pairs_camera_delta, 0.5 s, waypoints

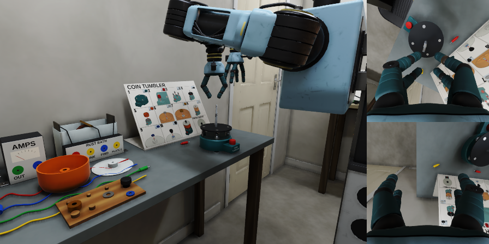R 257 -211 1085, 0 97 23, -65 18 -74, 112, tips 19 -66 131, 19 66 131, -19 66 131, -19 -66 131. L 129 -114 895, 3 97 22, -98 -1 19, 24, tips 18 20 130, 19 -20 131, -19 -20 131, -19 20 131. Base. Camera 321, -1 -97 -23

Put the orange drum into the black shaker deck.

R: position x=-6 y=+0 z=-4 rotation rx=+0.3 ry=+0.0 rz=-0.3 | L: position x=-6 y=+2 z=-4 rotation rx=+0.1 ry=+0.1 rz=-0.2 grip=-1 thumb thumb_x=+0 thumb_y=+0 thumb_z=+0 index index_x=+0 index_y=+0 index_z=+0 middle middle_x=+0 middle_y=+1 middle_z=+0 ring ring_x=+0 ring_y=+0 ring_z=+0 | base forward=+23 left=+65 turn_left=-5.4
